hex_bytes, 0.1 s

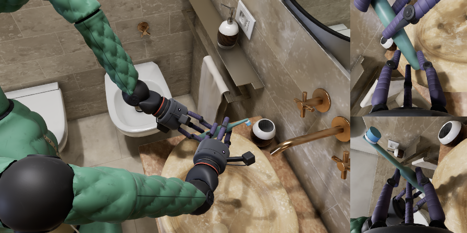R 135 666 430, 37 21 90, 69 59 -42, 36. L 88 736 455, 82 54 -21, -30 9 -95, 41. Camera 893, 0 82 57, 100 0 0

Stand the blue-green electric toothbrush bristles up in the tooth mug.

800800800800800800FFF7FD8087FB8037F77FE66C
